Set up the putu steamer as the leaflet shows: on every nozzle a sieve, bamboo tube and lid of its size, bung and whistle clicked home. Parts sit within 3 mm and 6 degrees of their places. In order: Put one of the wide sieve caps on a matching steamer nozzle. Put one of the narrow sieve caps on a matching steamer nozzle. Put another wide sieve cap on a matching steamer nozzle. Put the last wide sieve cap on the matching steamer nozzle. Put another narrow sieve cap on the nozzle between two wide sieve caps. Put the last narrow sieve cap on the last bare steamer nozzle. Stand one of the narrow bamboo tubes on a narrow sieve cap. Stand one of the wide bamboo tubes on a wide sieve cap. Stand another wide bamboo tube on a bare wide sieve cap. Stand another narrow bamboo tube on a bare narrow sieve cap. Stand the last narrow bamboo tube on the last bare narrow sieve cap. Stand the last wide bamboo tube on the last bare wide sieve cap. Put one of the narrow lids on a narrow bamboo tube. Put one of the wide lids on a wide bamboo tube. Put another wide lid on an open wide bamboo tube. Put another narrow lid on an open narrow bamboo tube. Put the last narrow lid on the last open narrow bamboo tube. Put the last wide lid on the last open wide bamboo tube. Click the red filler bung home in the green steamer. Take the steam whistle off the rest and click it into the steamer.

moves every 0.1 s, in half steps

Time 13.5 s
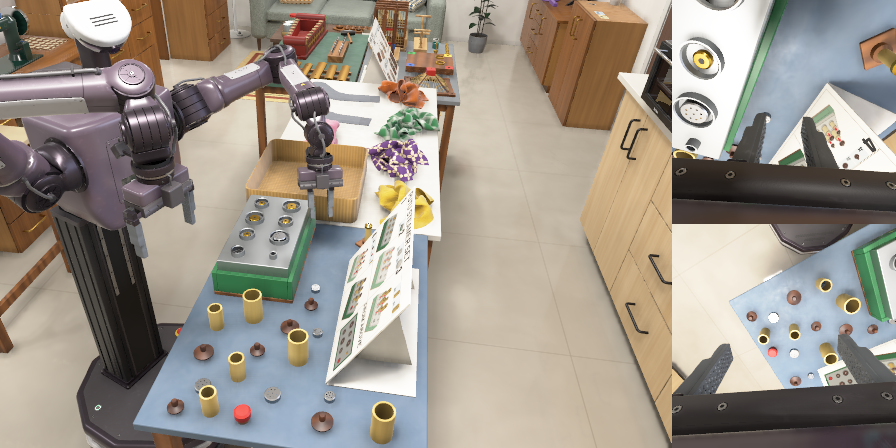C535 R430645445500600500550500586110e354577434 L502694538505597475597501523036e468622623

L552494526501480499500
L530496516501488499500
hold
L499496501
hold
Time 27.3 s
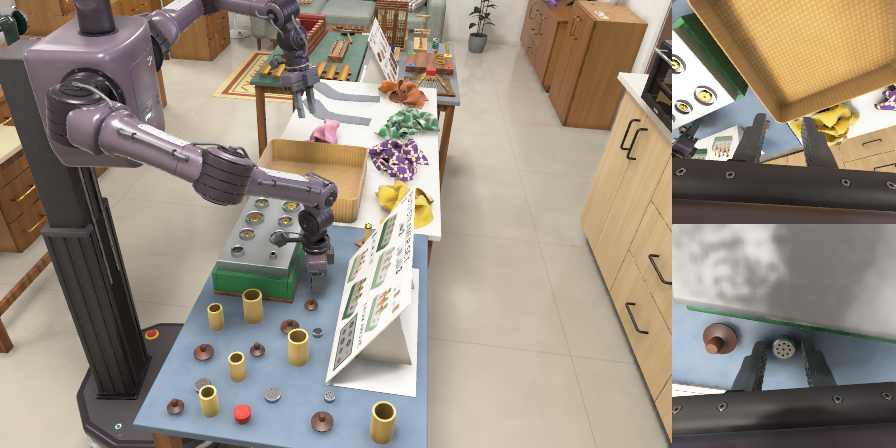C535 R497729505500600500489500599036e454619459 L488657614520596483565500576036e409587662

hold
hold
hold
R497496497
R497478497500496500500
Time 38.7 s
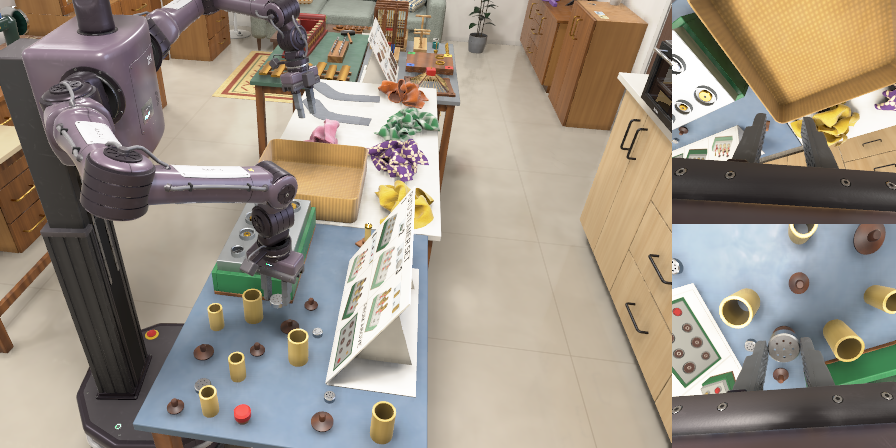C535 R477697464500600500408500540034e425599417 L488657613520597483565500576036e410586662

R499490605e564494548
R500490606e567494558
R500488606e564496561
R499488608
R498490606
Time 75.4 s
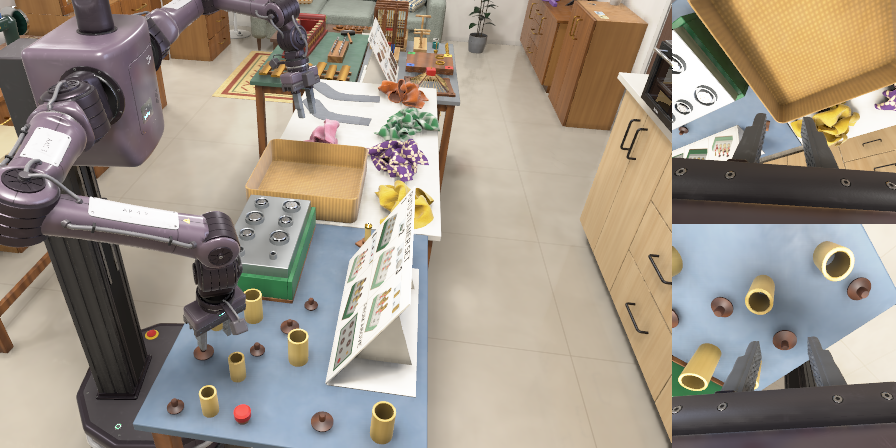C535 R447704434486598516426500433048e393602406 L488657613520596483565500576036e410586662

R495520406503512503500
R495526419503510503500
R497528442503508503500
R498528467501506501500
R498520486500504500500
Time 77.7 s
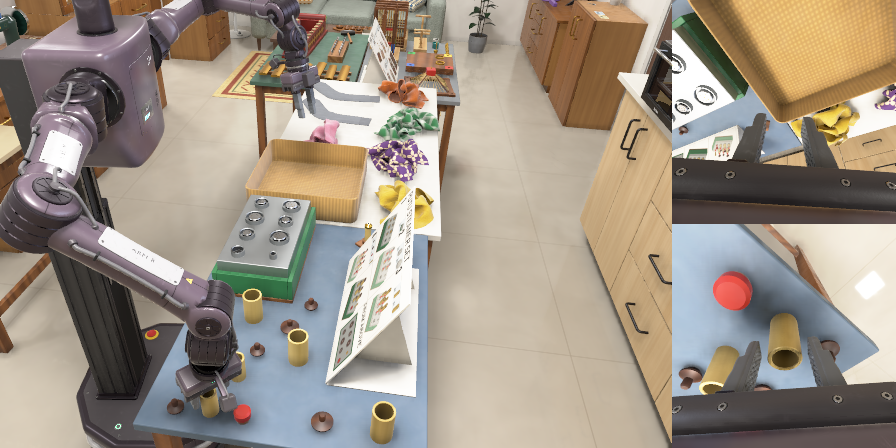C535 R446720415485597521420500441048e400605407 L488657613520596483565500576036e410587662

hold
hold
R497498500500500500482
hold
hold
R499498501
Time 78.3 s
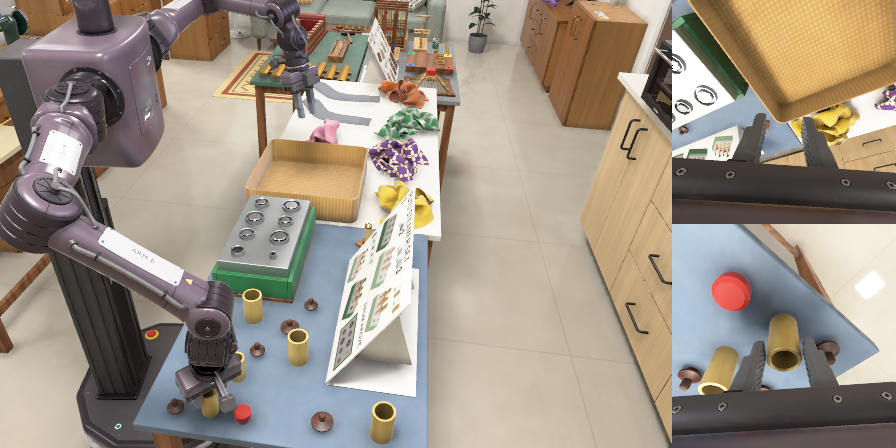C535 R446721414485597521420500441033e400605407 L488657613520596483565500576036e410587662

hold
hold
R499494501500500500491
R497476503
R498454507500502500500
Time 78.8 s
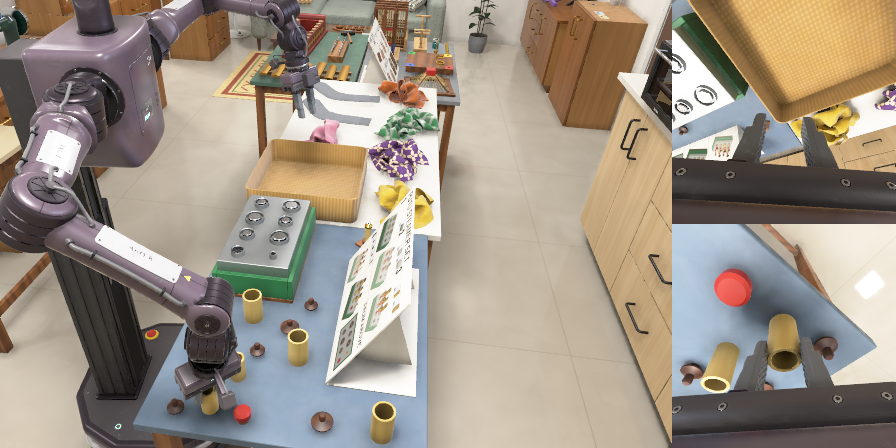C535 R446717415484597521419500441033e398605407 L488657613520597483565500576036e410587662

R501432523500506500500
R500418543500508500500
R503422564500508500500
R503436582500510500500
R504452595501510501500
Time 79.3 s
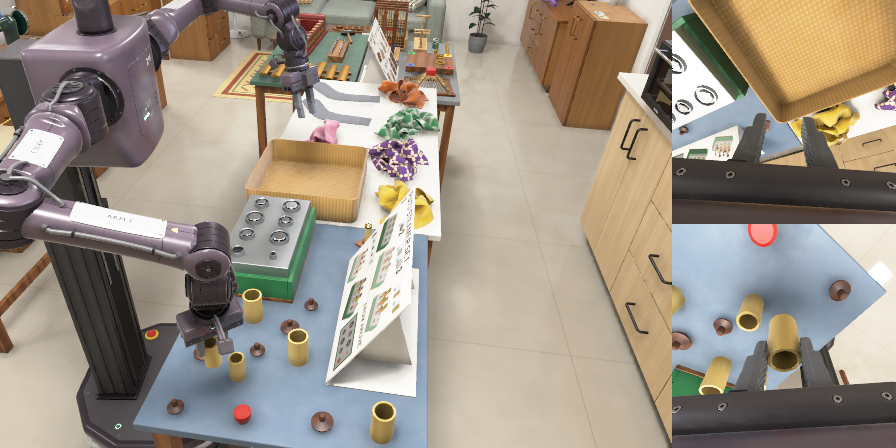C535 R447699431487597521415500448033e389603405 L488657613520596483565500576036e410587662

R505466602501510501500
R505476605501510501500
R506480607501508499500
R505482605501508499500
R505480605500510500500
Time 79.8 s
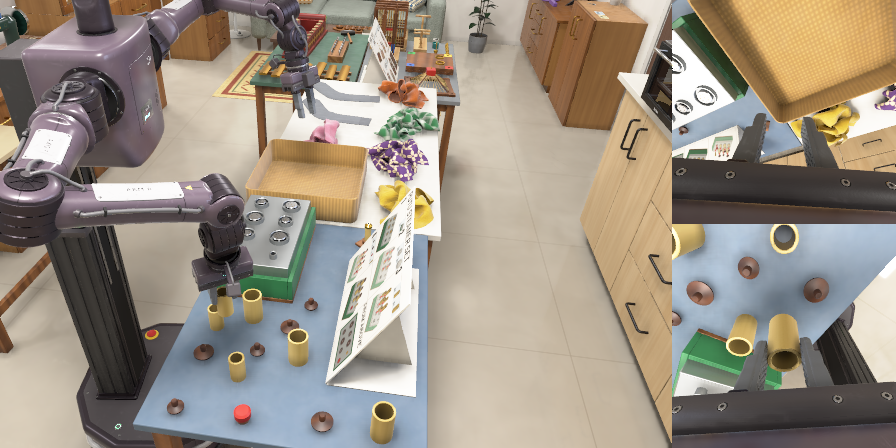C535 R449692459489597523410500455033e396602406 L488657613520597483565500576036e410587662

R505480605501510501500e564492513
R505482605501510501500e573488519
R506482604501510499500e573490526
R506482604501510499500e577492530
R505480605500510500500
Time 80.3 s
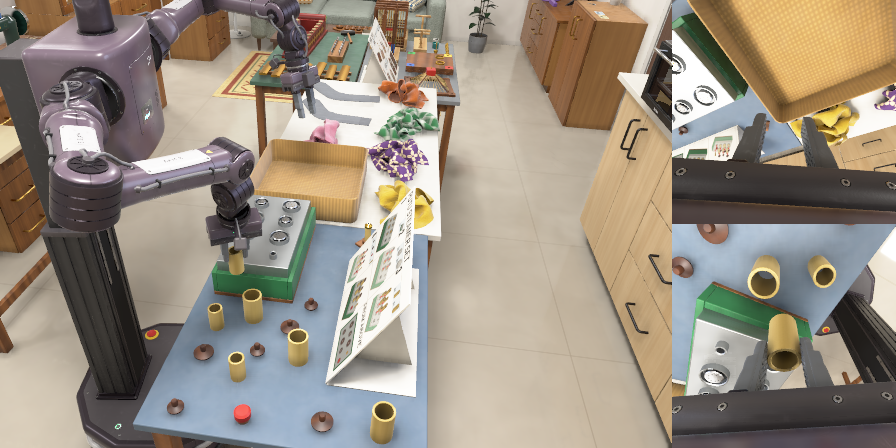C535 R451688488491597524407500464033e416600412 L488657613520597483565500576036e410587662

R503480604500510500500
R503480604500510500500
R505482605503510500500
R506482604503510500500e578494573
R505482602500510500500
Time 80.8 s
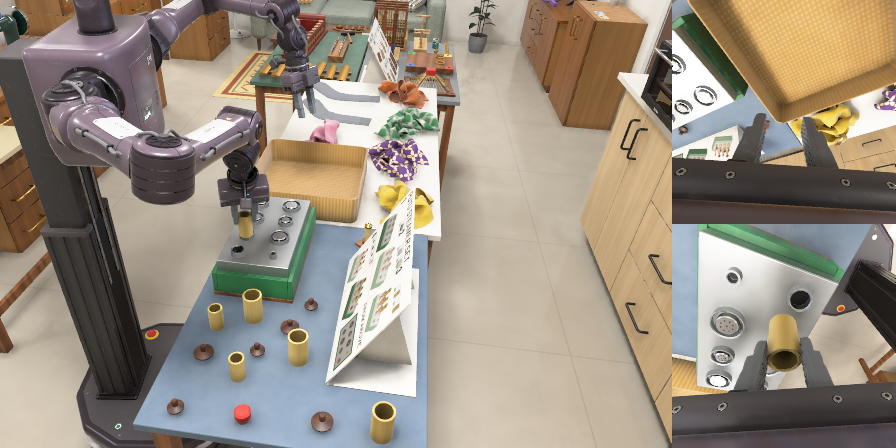C535 R454683517493597525404500473033e439599428 L488657613520596483565500576036e410587662

R506480604500508500500
R505482602501508499500
R505482602501510499500e551492591
R505484602500510500500
R506490601500510500500
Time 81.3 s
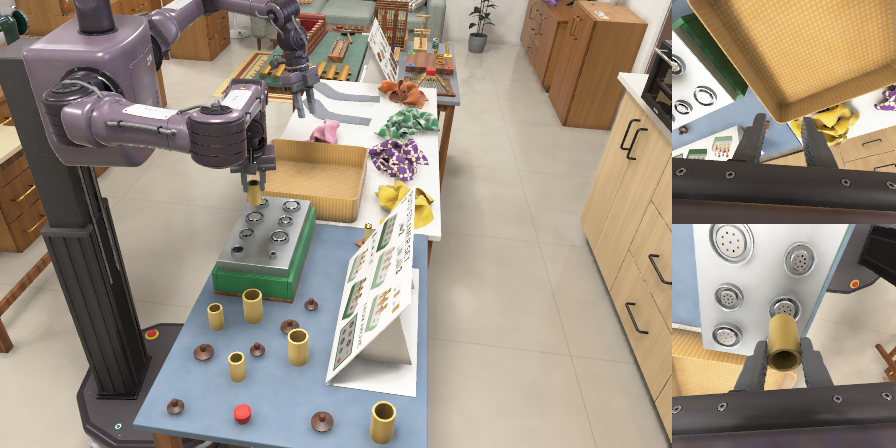C535 R456678547495597525402499482033e455597454 L488657614520596483565500576036e410587662

R505500600501510499500
R503516585501508499500
R503530567501508499500
R502536538
R499532511501502499500
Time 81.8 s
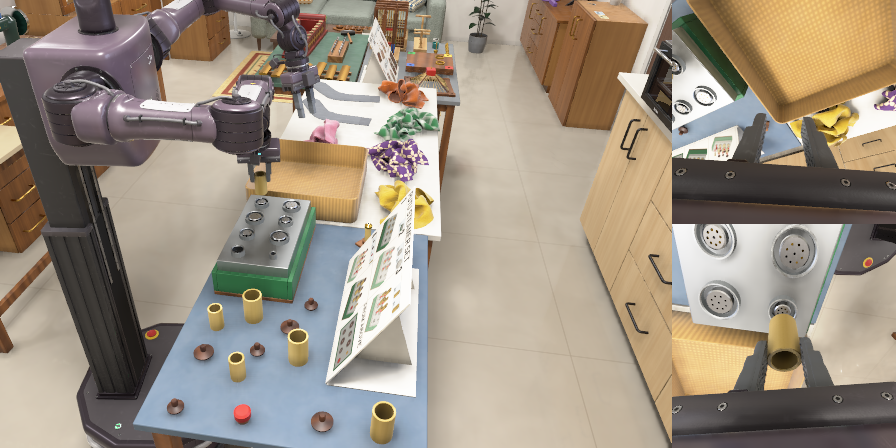C535 R457685565497597525401500488033e459602475 L488657614520596483565500576036e410587662

R497518500
hold
hold
R499498499
hold
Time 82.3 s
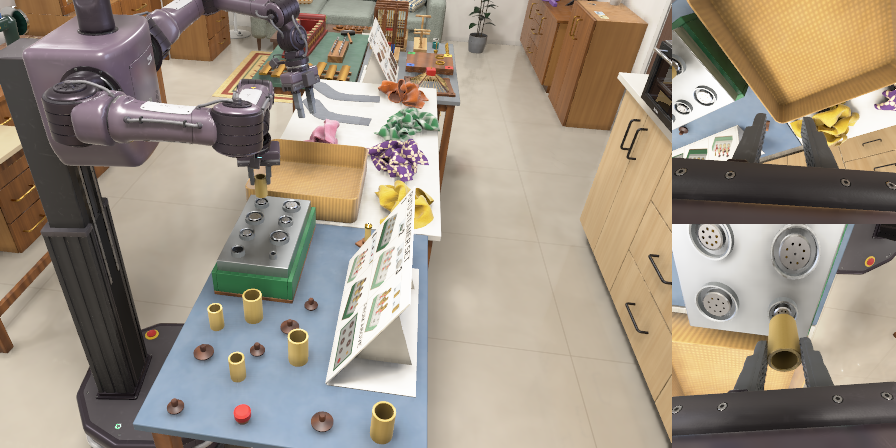C535 R457687565497597526401500488033e459603475 L488657614520596483565500576036e410587662

hold
R498498494
hold
R499498496
hold
hold
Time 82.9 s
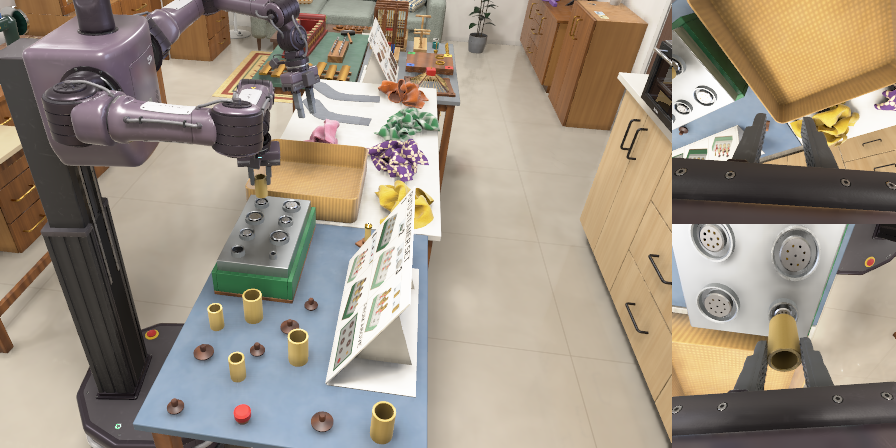C535 R457687565497597526401500488033e459603475 L488657614520596483565500576036e410587662

hold
R497512497
R496524496e500510503
R495524497e500508503
R496518498e500508503
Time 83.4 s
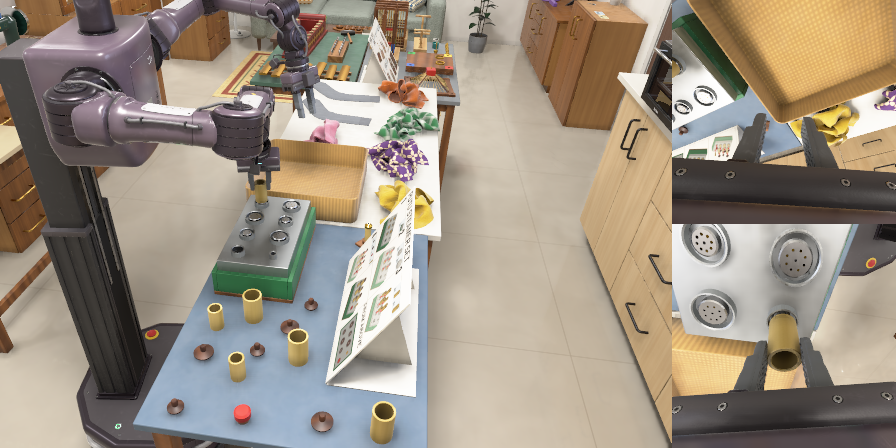C535 R457691565497597526401500488033e459605475 L488657614520596483565500576036e410587662

R499516499e500508503
R499514499
R497512497
R497508497
hold
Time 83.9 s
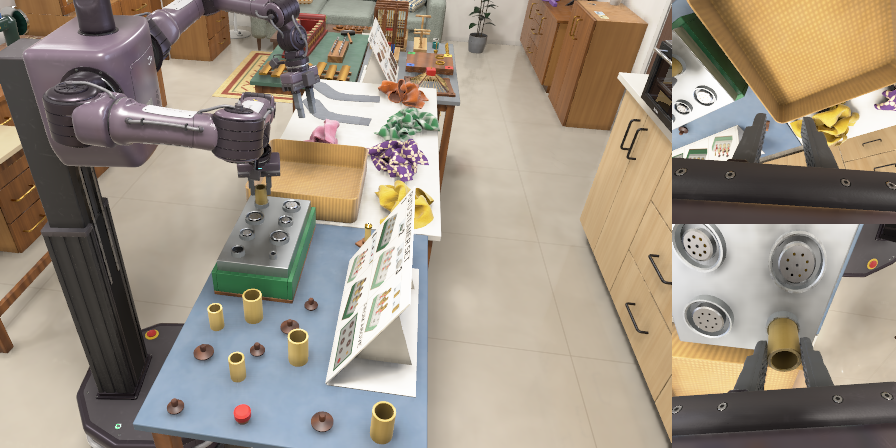C535 R457695565497597526401500488033e459607476 L488657614520596483565500576036e410587662

hold
R499500499500502500512
hold
R499500499500500500500
hold
hold
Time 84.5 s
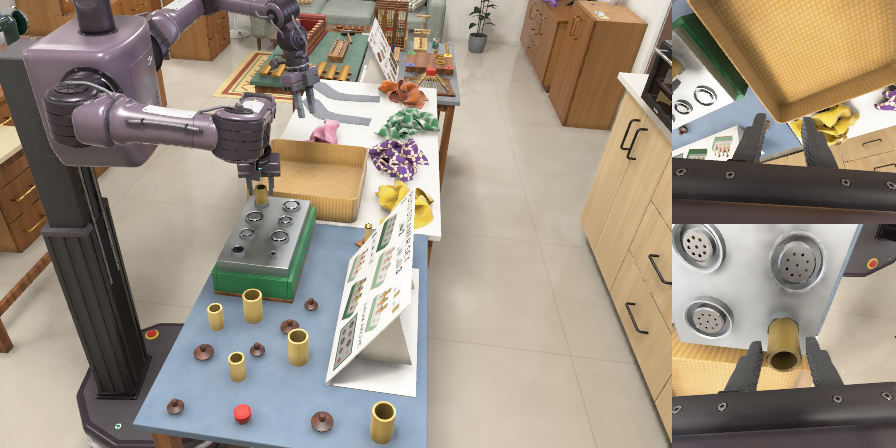C535 R457695565497597526401500489045e459607476 L488657614520596483565500576036e410587662

R496498498
R496494498
R497480497
R500468494500500500515
R504470478500506500500
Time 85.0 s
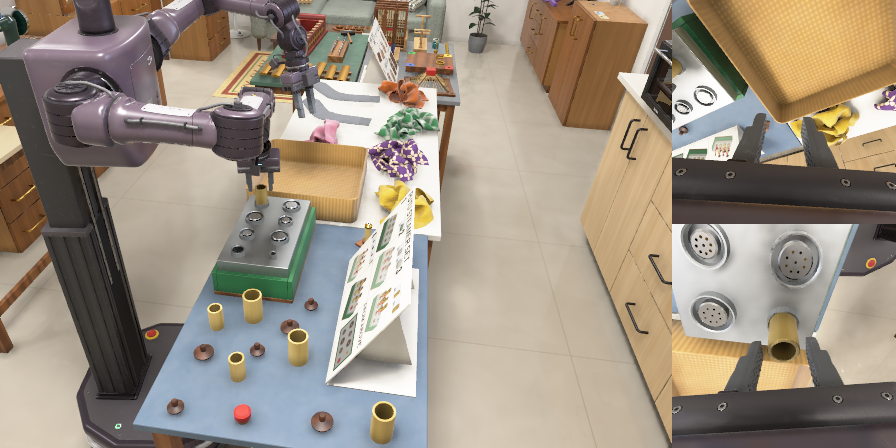C535 R457690564497597526401500489045e459605475 L488657614520596483565500576036e410587662

R510480454503514500500
R518492423504524499500
R523500402504532499500e478500405
R525506395504534502500e467504396
R526508397506534500500e457508397
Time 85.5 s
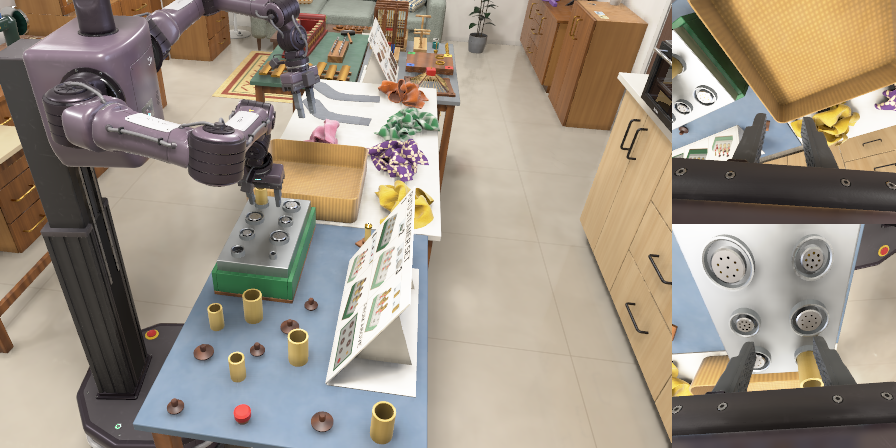C535 R463689541504596529401500516060e454605452 L488657613520596483565500576036e410587662

R526512397504534499500e451502405
R525512395504534499500
R526510397504536499500
R525512395504536499500
R526510394503536497500
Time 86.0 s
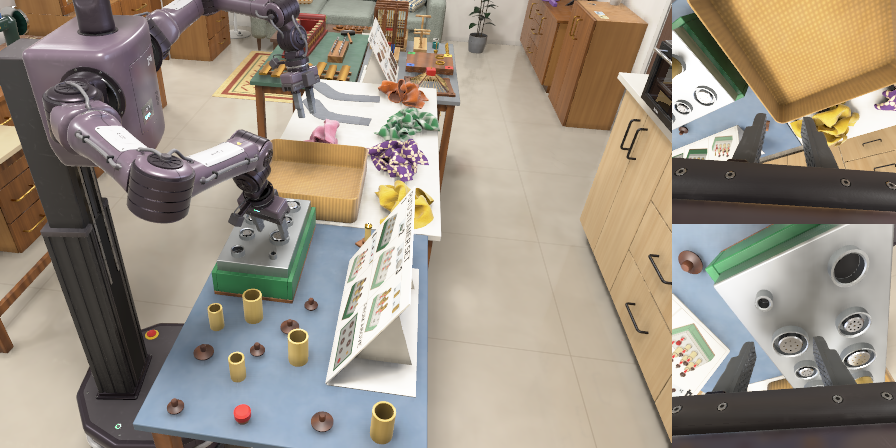C535 R471693512516594530412500548060e437606427 L488657614520596483565500576036e409587662

R528510393503534497500
R526510394503534497500e429496450
R526510394503536497500e432490456
R528510395503536497500
R528510395503534497500
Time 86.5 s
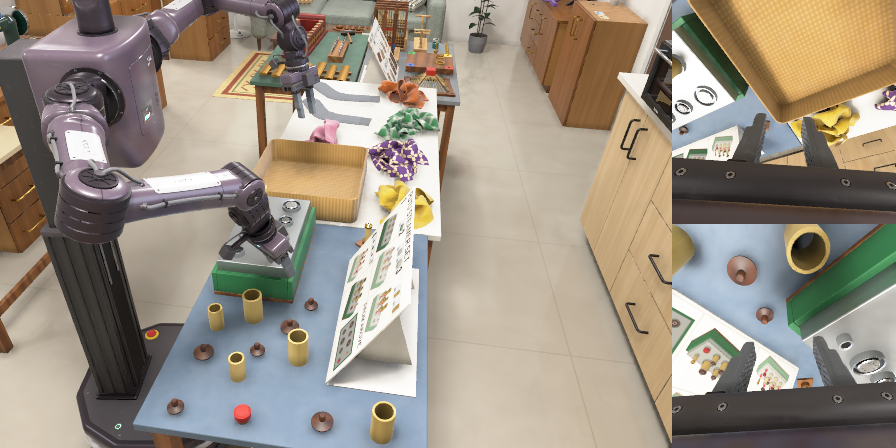C535 R479696483527593525433500574060e416605413 L488657613520596483565500576036e410587662

R526510394502534496500
R526510394502536496500
R526510394503536495500
R526510394502534496500
R528510393502534496500
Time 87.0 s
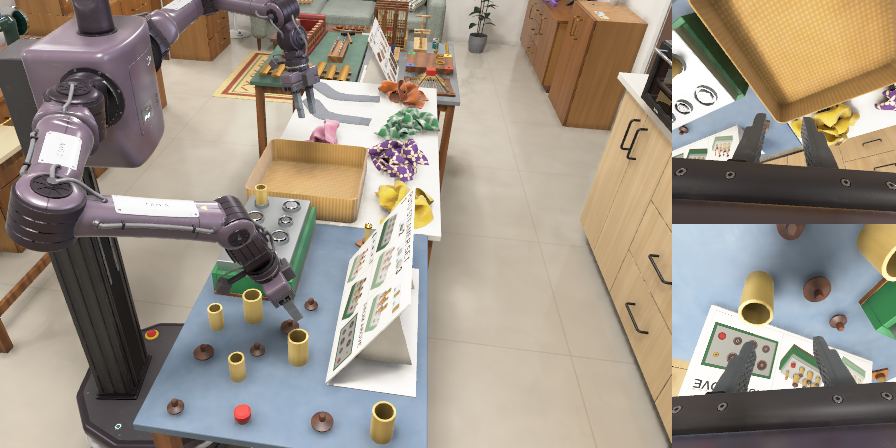C535 R487699453537591516461500592060e402605407 L488657613520596483565500576036e410587662

R531510393502536496500
R533510396500536494500
R538510397500536494500
R546510401500536494500
R553510406499534496500e539500508
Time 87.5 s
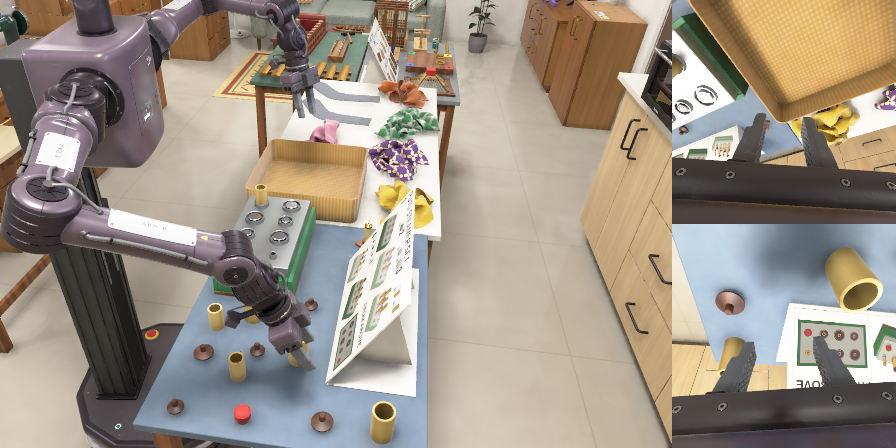C535 R498703425545589503495499600060e400606407 L488657613520596483565500576036e410587662

R562508413499534496500e553504515
R576504423499536496500
R582510439499536496500
R592506453498534494500
R586508464499532496500
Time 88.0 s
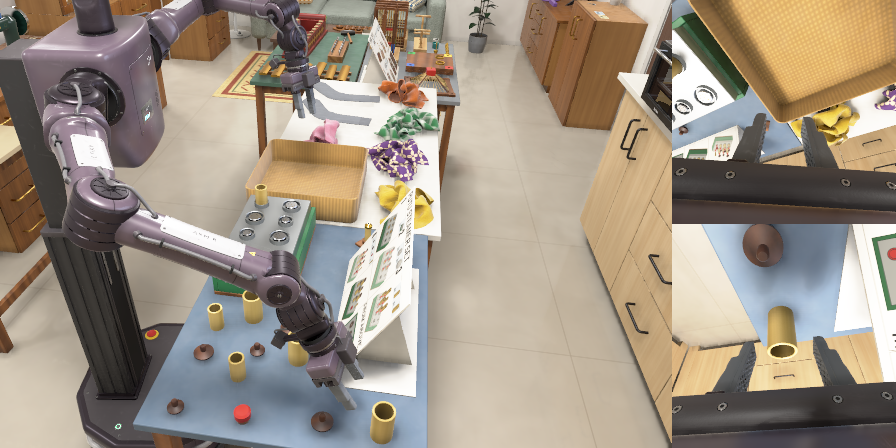C535 R521705406547587487527500596060e418609414 L488657613520597483565500576036e410587662

R574508472497528497500
R554510482497520497500
R535510491499512499500
R513506497499506499500
hold
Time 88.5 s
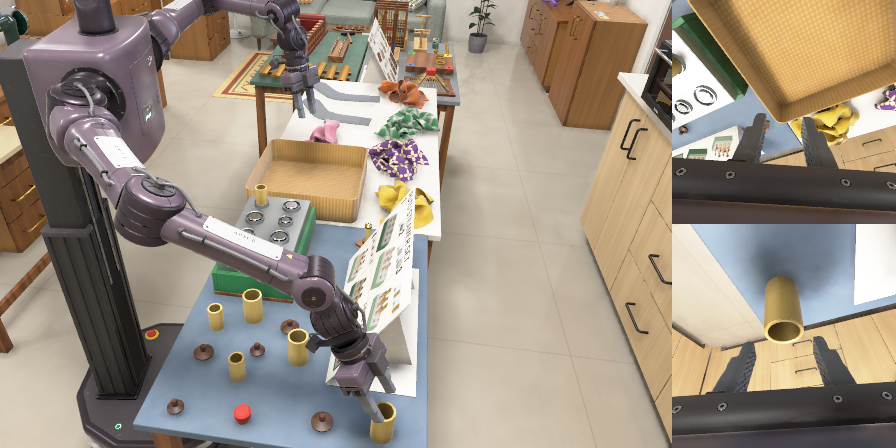C535 R532708402546587480540500592060e432615424 L488657613520596483565500576036e409587662

hold
hold
hold
hold
R497498503
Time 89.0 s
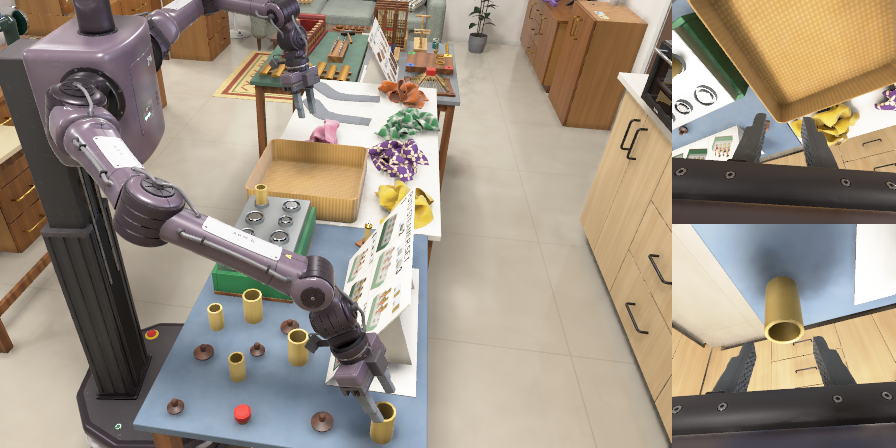C535 R532708402546586480540500592060e432615424 L488657613520596483565500576036e409587662

R496498504
R497498503
hold
hold
hold
R497518503
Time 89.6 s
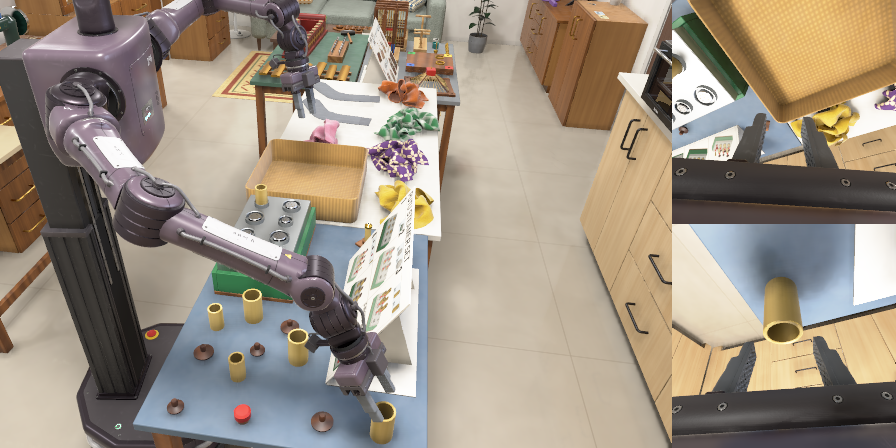C535 R532708403546586480540500592060e432615424 L488657613520596483565500576036e409587662

R499536501
R499538501e521518524
R499526501
R497516503
R496508501
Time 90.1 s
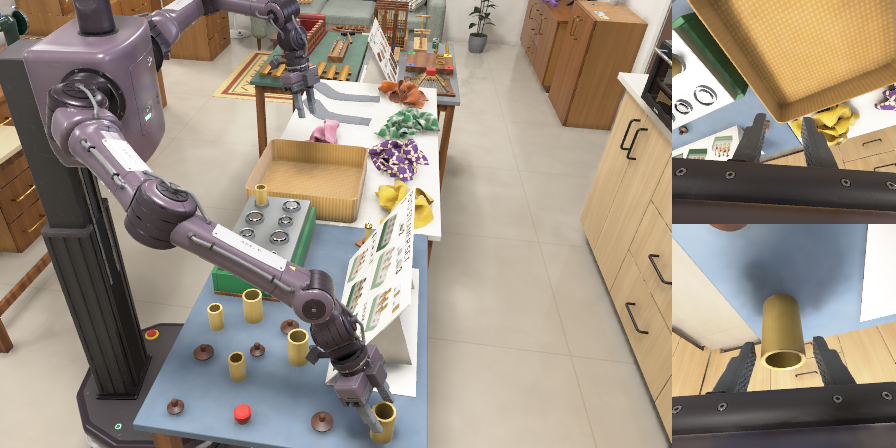C535 R532717403546586480540500592060e435619427 L488657613520596483565500576036e409587662

hold
hold
R497498500500500500482
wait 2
R497498503
hold
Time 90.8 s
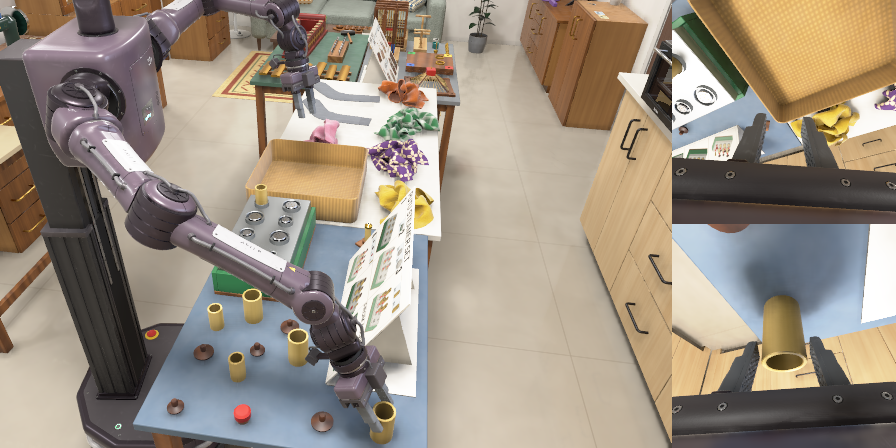C535 R532717403546587480540500592045e435619427 L488657613520596483565500576036e409587662

hold
R496494501500500500490
R496476501500498500490
R499452501500496500500
R497424500500490500500
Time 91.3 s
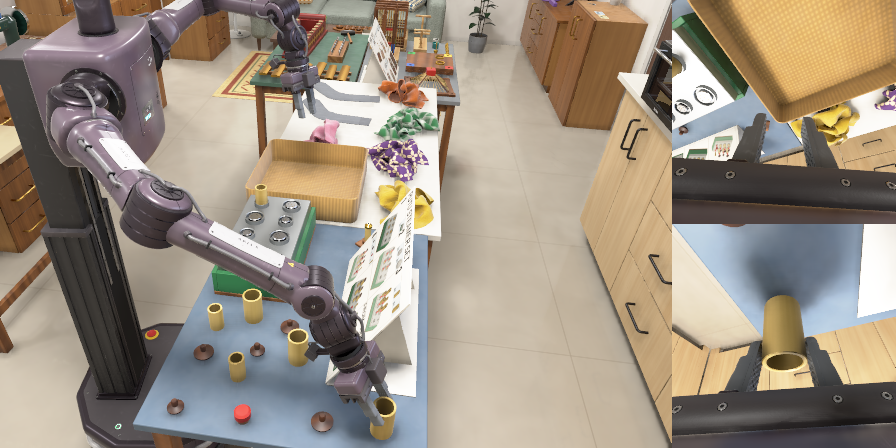C535 R532712403546587481539500592044e433616425 L488657613520597483565500576036e409587662

R497402503500484500500
R497392503500482500500
R498390504500480500500e484450482
R498390504500480500500
R498390507500482500500
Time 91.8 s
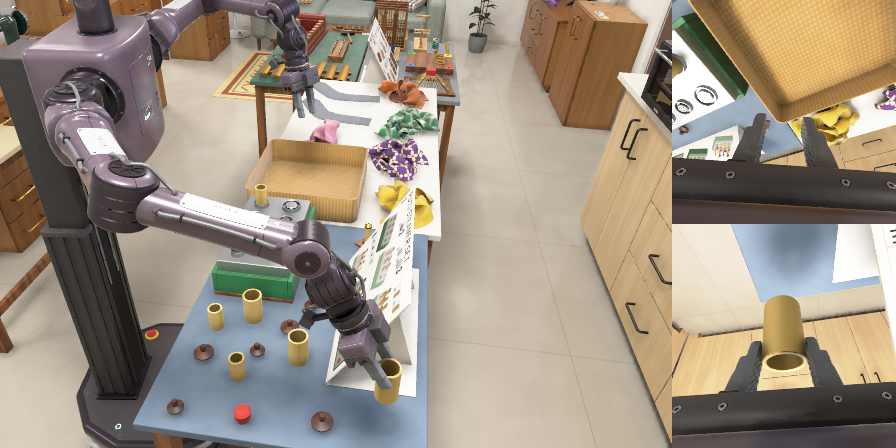C535 R532684403549586489522500598044e425603417 L488657613520596483565500576036e410587662

R493396514501482501500
R491400526501482501500
R484412549500482500500
R476428569500482500500
R469456586500482500500
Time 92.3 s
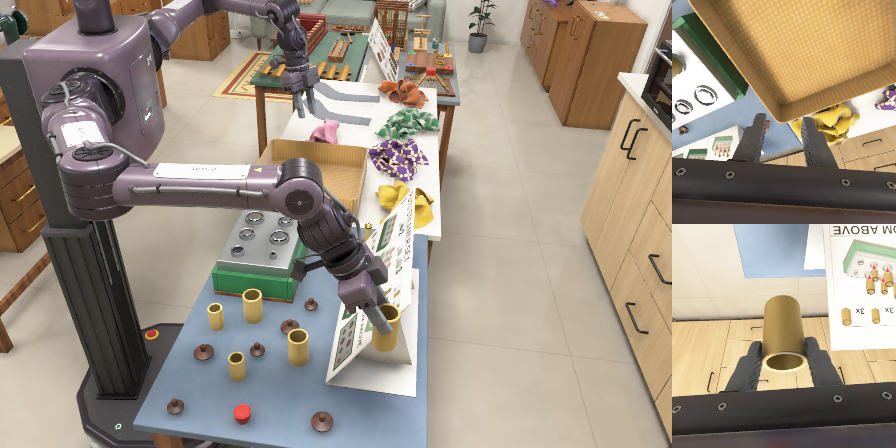C535 R529659414550587497505500600044e419596414 L488657613520597483565500576036e410587662

R466480597500482500500e486494493
R465498603500482500500e488494495
R464510604500480500500
R464516604500480500500
R464518604501480501500
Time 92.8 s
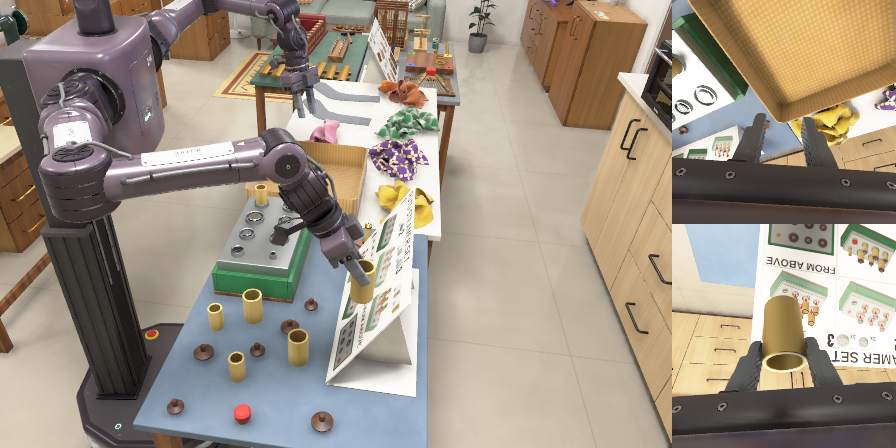C535 R520659441550586506487501599044e415596412 L488657613520596483565500576036e410587662

R462518603501482501500
R464518604501482499500
R462518603501480499500e519496510
R462516603500480500500
R464514601500480500500
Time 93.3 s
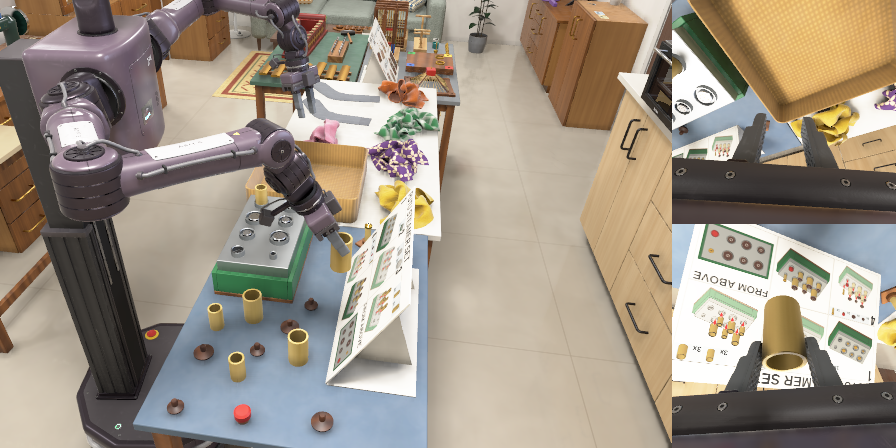C535 R510664470548586515470500595044e418596413 L488657613520596483565500576036e410587662

R464518601501482501500
R464518601501482501500
R462516603500480500500
R463516600500480500500e549498534
R461516601500482500500e550500539
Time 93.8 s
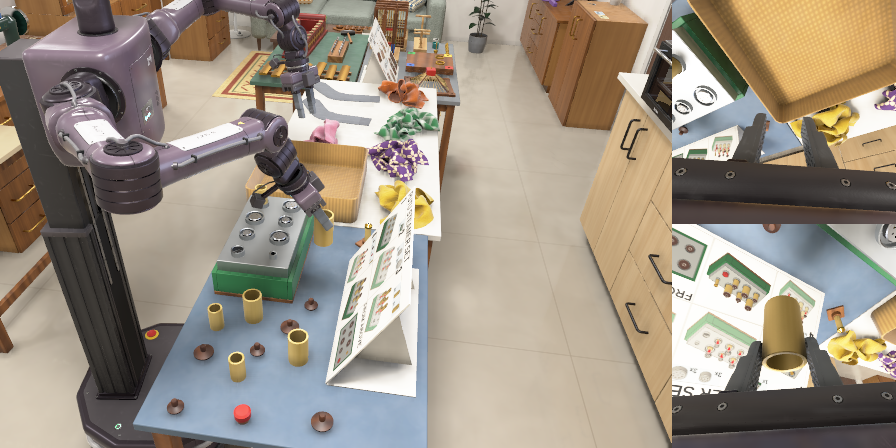C535 R501670498544587523453500588044e429597420 L488657613520596483565500576036e410587662

R462516603501482499500e552502544
R461518601501480499500
R463516600500480500500
R463516600500482500500
R463516600500482500500e552508568
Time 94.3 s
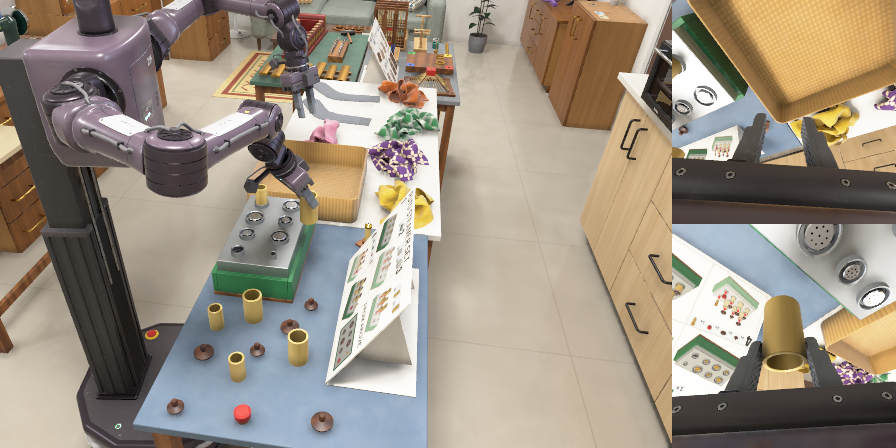C535 R491674526539587531438500578044e444599435 L488657614520596483565500576036e410587662

R461516598500482500500e548506572
R461516598501480499500e542510572
R463518597501480499500e539512575
R466518589500484500500
R470518575501486501500
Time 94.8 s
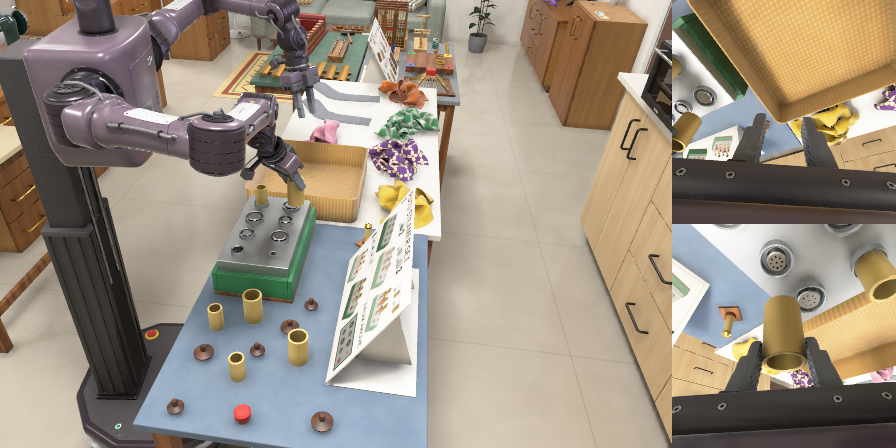C535 R481680554533587537425501567044e455601455 L488657614520596483565500576036e410587662

R477516552503490500500
R485512532501494499500
R492506512
R496502501500498500500
hold
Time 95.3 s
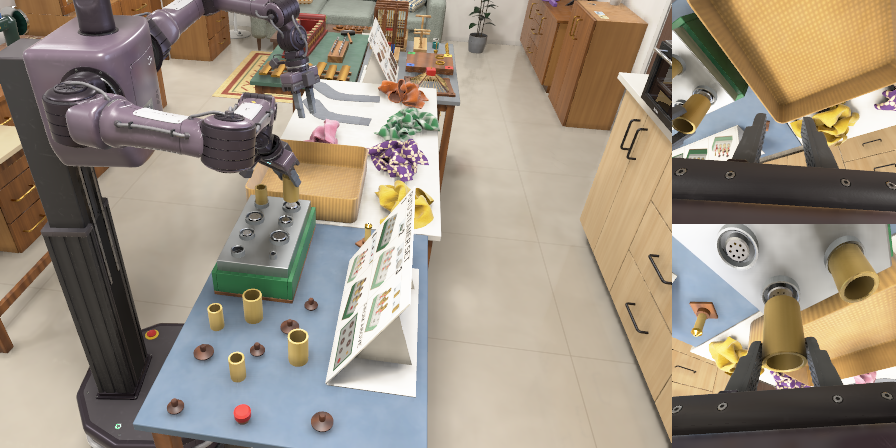C535 R478683562531586539422500562044e457604462 L488657614520596483565500576036e410587662

hold
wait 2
R497498497
R498496494
hold
R497498497
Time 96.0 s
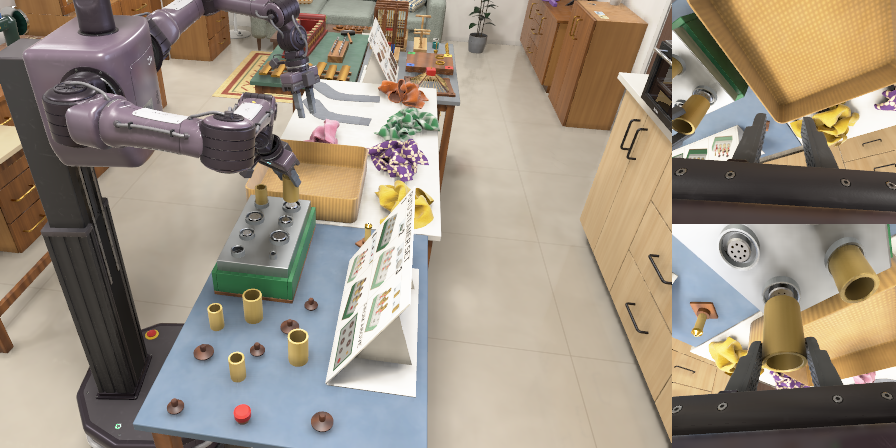C535 R478683562531587539422500562044e457604462 L488657614520596483565500576036e410587662

hold
hold
R499510499
R499522499
R497524497
R499520499
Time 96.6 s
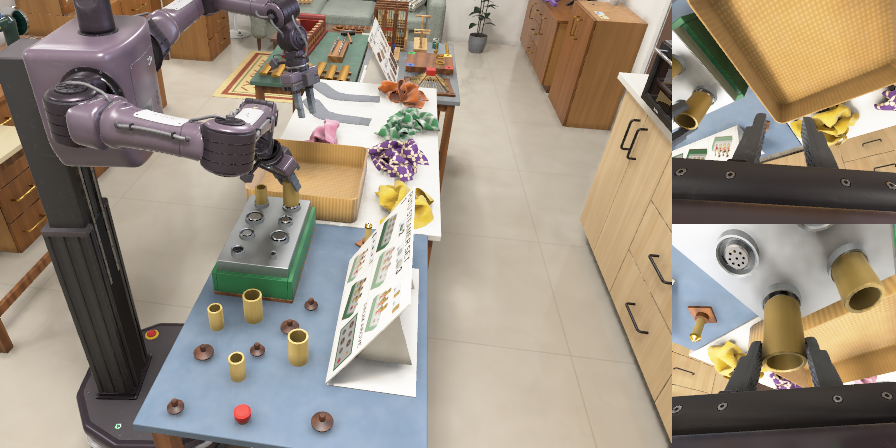C535 R478687562531587539422500562044e457606462 L488657614520596483565500576036e410587662

R499518499e501502507
R496514498e499504508
R497508500e500508503
R497506497e500506500
R499502496
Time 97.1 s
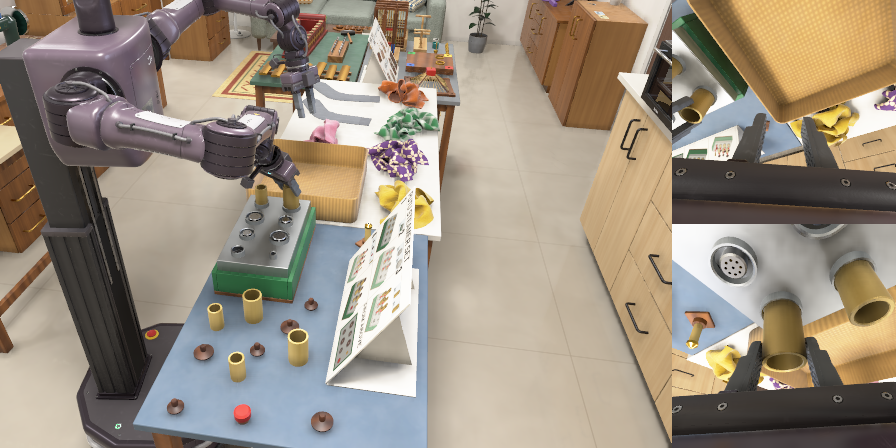C535 R478691562531587539422500562044e457608462 L488657614520596483565500576036e410587662

hold
hold
hold
R497498500500500500511
hold
hold
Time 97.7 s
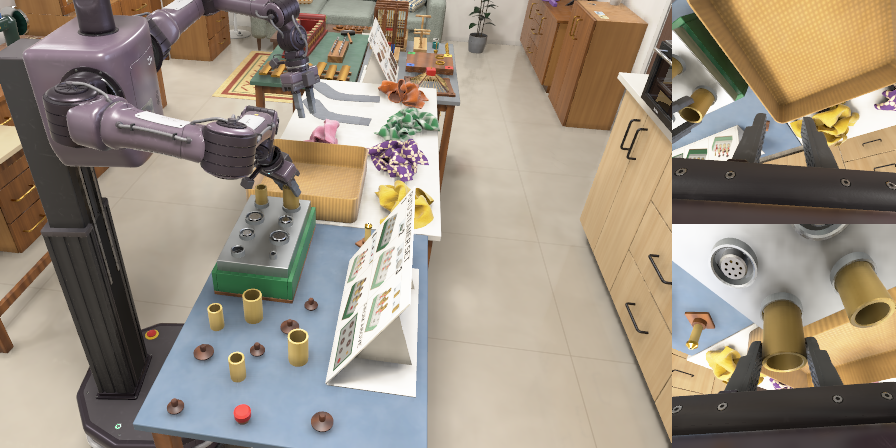C535 R478691562531587539422500562044e457608463 L488657614520596483565500576036e410587662

hold
hold
hold
R497490497
R497470497
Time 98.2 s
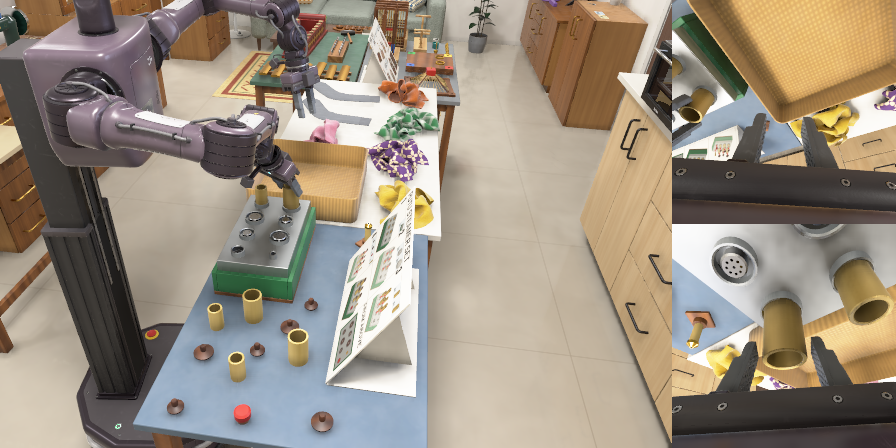C535 R478689562531587539422500562055e457607462 L488657614520596483565500576036e410587662

R495460486499496501504
R489462467496488504500
R484474442491480505500
R479490422488474508500e482474444
R476504409488470508500e477474440
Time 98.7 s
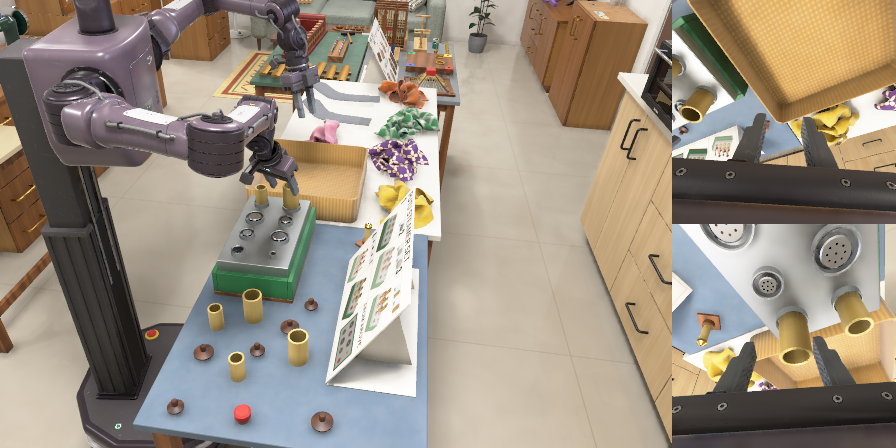C535 R475683548520591537412500548059e454601452 L488657614520596483565500576036e410587662

R476514406487468506500e472484442
R475518408484468506500
R476518409484468506500
R477520408486470505500
R476520406484470503500
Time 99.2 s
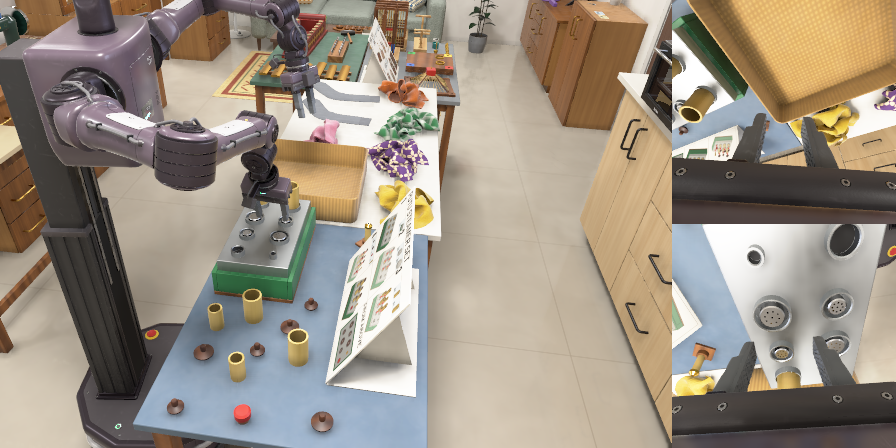C535 R469688523506596528402500520059e446598437 L488657614520596483565500576036e410587662

R478520405483468502500e472488466
R479520407483468502500e475488472
R477522408484470500500e473490473
R480524408484470500500
R480528408483470499500
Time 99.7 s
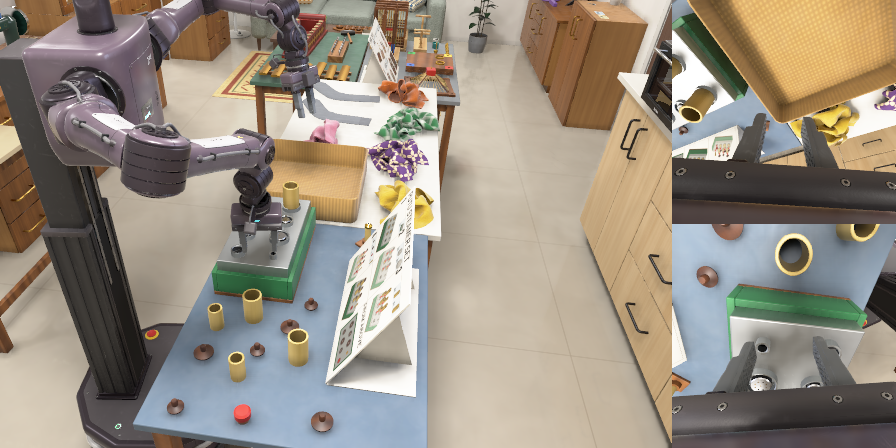C535 R463694497499599514401500490059e437595427 L488657614520596483565500576036e410587662

R481536412485468498500
R484544424485470498500
R488550438486474496500
R493548458489478496500e497524497 Le506500498
R494540478492486497500e505526503
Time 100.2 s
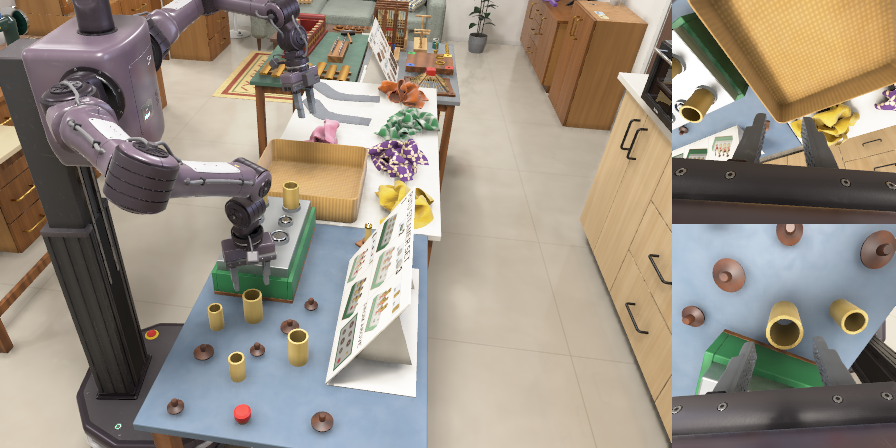C535 R460707481499600501406500465059e432599422 L488657613520596483565500576036e410587662

R498524491496492498500e507518502
R497510497499496499500e504508502
hold
hold
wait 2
R499498501
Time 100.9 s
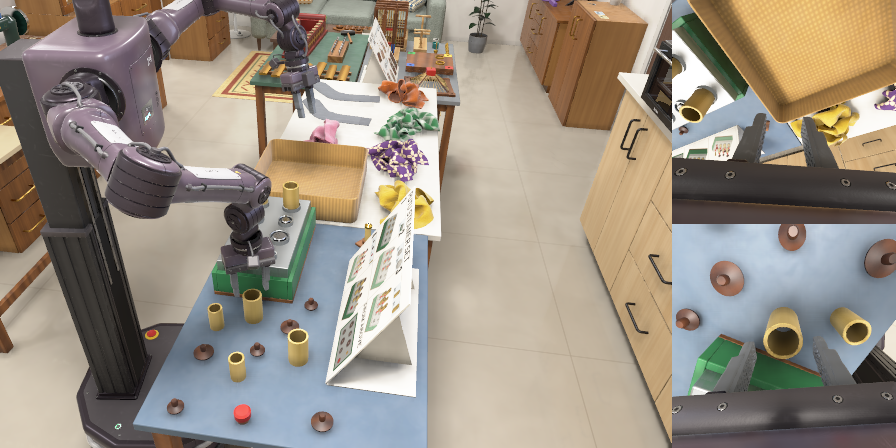C535 R460709480500600500407500463059e432601423 L488657613520596483565500576036e410587662

hold
R499500501
hold
hold
hold
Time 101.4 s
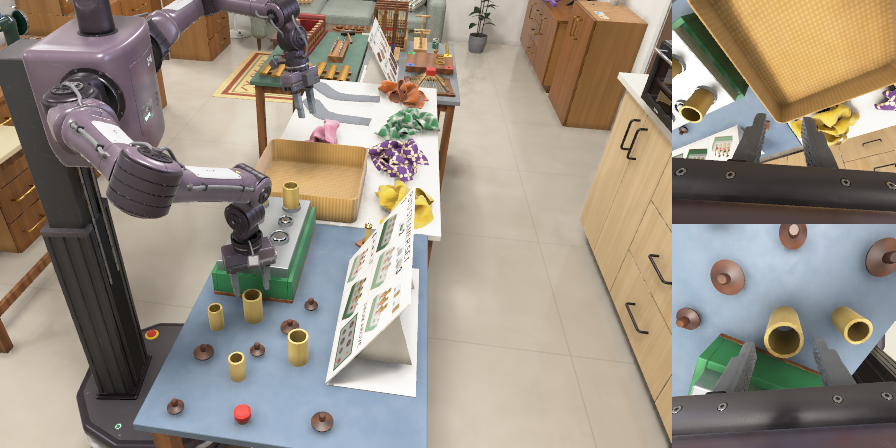C535 R460709480500600500407500463059e433601423 L488657613520596483565500576036e410587662

R499514499
R497530497
R497532497
R499524499
R499514499
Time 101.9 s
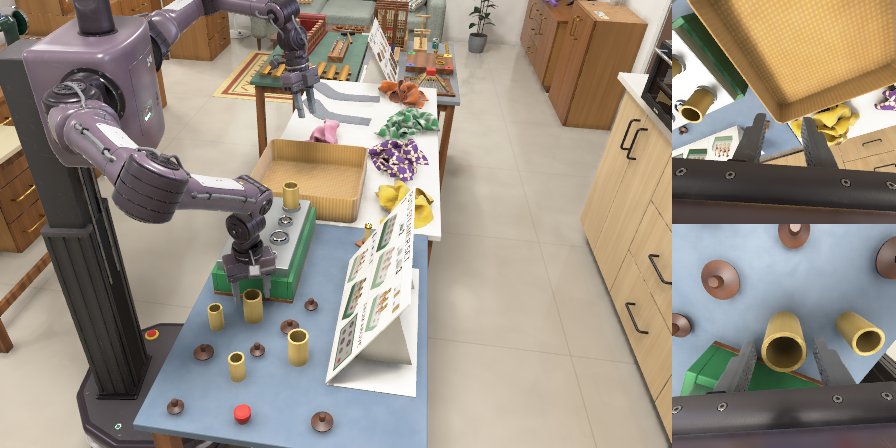C535 R460716480500600500407500463059e434604424 L488657613520596483565500576036e410587662

R499508499
hold
hold
R497500500500500500483
hold
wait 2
